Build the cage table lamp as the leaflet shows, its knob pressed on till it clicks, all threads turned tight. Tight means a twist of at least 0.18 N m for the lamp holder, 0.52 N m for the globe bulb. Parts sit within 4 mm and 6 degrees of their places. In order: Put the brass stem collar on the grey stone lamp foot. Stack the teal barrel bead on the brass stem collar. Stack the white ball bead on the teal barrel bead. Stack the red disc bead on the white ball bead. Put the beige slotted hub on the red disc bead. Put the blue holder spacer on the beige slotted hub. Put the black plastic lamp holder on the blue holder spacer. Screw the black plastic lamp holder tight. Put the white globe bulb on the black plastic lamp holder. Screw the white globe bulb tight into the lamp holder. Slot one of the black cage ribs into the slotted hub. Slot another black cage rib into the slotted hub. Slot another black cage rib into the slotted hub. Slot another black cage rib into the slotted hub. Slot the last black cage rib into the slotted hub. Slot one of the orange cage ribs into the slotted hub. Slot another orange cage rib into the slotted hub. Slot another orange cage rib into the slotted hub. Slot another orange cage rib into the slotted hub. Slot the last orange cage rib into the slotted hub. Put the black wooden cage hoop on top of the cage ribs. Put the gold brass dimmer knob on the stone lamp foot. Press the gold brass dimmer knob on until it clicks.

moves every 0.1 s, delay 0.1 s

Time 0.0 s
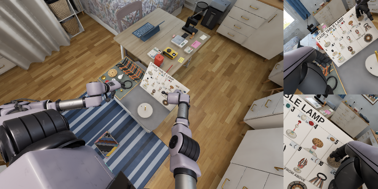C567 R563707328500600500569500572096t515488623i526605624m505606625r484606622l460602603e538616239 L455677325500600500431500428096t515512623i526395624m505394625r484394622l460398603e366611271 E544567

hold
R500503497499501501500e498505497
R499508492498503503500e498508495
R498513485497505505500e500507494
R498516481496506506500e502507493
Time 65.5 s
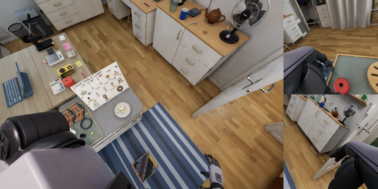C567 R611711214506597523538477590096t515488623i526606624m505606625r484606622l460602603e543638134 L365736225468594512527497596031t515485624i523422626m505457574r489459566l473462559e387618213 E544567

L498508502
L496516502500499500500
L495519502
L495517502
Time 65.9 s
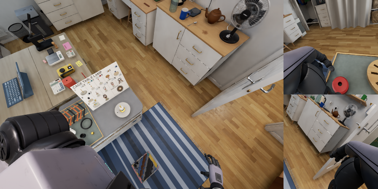C567 R611711214506597523538477590096t515488623i526606624m505606625r484606622l460602603e543638134 L365739225468594512527497596031t515485624i523422626m505457574r489459566l473462559e389621214 E544567

L496513502
L497510501t500499500i500502500
L498505500t500495500i499505500
Lt500492500i499509500
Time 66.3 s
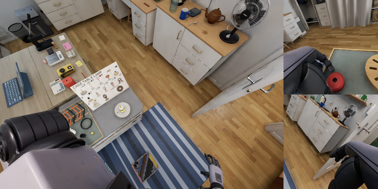C567 R611711214506597523538477590096t515488623i526606624m505606625r484606622l460602603e543638134 L363746226468594512527497596031t515485624i523422626m505457574r489459566l473462559e392626218 E544567

L500501500500500500500t500490500i500505500
Lt500496500i500506500
Lt500499500i500504499
Lt500494499i499510498m500500498r500500499l500500499
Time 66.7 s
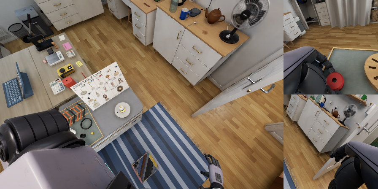C567 R611712214506597523538477590096t515488623i526606624m505606625r484606622l460602603e543638134 L363746226468594512527496596025t515482625i523428626m505457574r489459566l473462559e392626218 E544567

Lt501487498i499513497m500500497r500500497l500500497
L500501500t501484497i499513496m500500497
Lt501484497i499514496m500500497r500500497
Lm500500497r500500497l500500498
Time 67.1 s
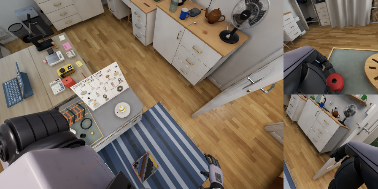C567 R611712214506597523538477590096t515488623i526606624m505606625r484606622l460602603e543638134 L363746226468594513527496596024t515482624i522431625m505457571r489459563l473462557e392626218 E544567

Lm500500497l500500498
Lm500500497r500500497l500500498
Lm500500497l500499498
Li499513497m500500497r500499497l500499498
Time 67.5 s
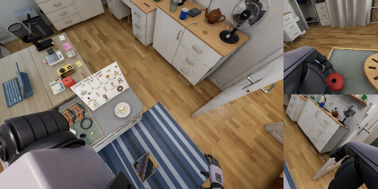C567 R611712214506597523538477590096t515488623i526606624m505606625r484606622l460602603e543638134 L362746226468594513527496596023t515482624i522431625m505457567r489459560l473462554e392626218 E544567

L500500499
L501490500500498500500m500499498r500499498l500499498
L504478503501495501500t501486498i499512497m500499498r500499498
L511469512503487502500t502488498i499511497
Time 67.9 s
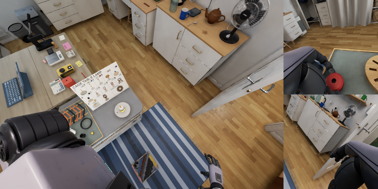C567 R611711214506597523538477590096t515488623i526606624m505606625r484606622l460602603e543638134 L363743226468594512525496597023t514481624i522430626m505456564r488458557l472461552e390624217 E544567

L521467520505478503500t503487498i499512497m500499499r500499499l500499499
L529468527506473504500t503486498i499514497
L534470530506471504500t503485497i499515496
L537474532506471504500
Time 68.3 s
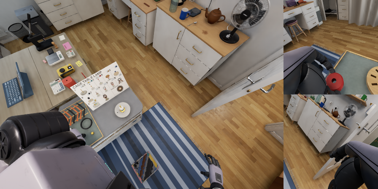C567 R611711214506597523538477590096t515488623i526606624m505606625r484606622l460602603e543638134 L372729235460591508493489599024t514481624i523430626m505455563r488457556l472460551e381615219 E544567

L538477534506472503500
L538479535506473502500
L537480535506474502500
L538481536506474501500
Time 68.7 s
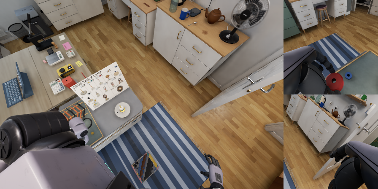C567 R611711214506597523538477590096t515488623i526606624m505606625r484606622l460602603e543638134 L388719249454589499456479587024t514481624i522430626m505455563r488457556l472459551e372610231 E544567

L538482536506475500500
L538483536507475499500
L539483537507474499500
L538484536507474498500
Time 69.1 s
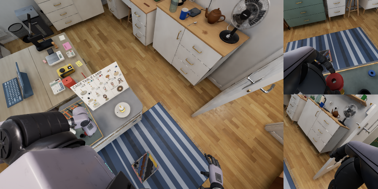C567 R611711214506597523538477590096t515488623i526606624m505606625r484606622l460602603e543638134 L404711264455589491428471563024t514481624i522430626m505455563r488457556l472459551e366606248 E544567

L538484537507473497500
L537484536507473497500
L537485536506473496500
L538486537506473495500
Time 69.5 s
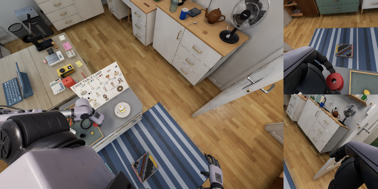C567 R611711214506597523538477590096t515488623i526606624m505606625r484606622l460602603e543638134 L420705280463591483409468528024t514481624i522430626m505455563r488457556l472459551e364600265 E544567

L538486538506472494500
L537487538505471493500t504485498
L535489538503470492500
L535492538502468491500
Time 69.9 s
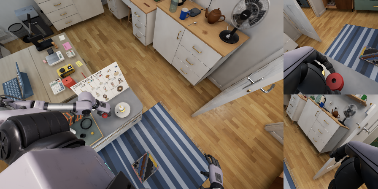C567 R611711214506597523538477590096t515488623i526606624m505606625r484606622l460602603e543638134 L436699296479595477404475486024t515481624i522430626m505455563r488457556l472459551e365597275 E544567

L533496536501467490500
L530501532500467488500
L525505528499468488500
L520512523498471489500
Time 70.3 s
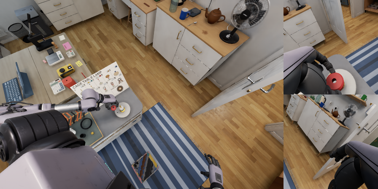C567 R611711214506597523538477590096t515488623i526606624m505606625r484606622l460602603e543638134 L450698310506596473419489443024t516481624i522430626m505455563r488457556l472459551e368606271 E544567

L514517517499478491500
L509518510500486494500
L504515504500494497500
L501509501t502487498i499512497
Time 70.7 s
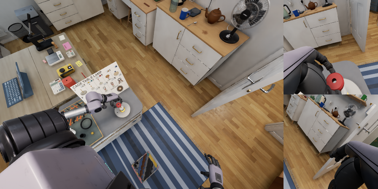C567 R611711214506597523538477590096t515488623i526606624m505606625r484606622l460602603e543638134 L456704316523594475436495423024t516481624i522430626m505455563r488457556l472459551e376620260 E544567

Lt501491499i499508498
Lt501493499i499507499r500500501l500501501
Lm500500501
Lm500501502r500501502l500501502
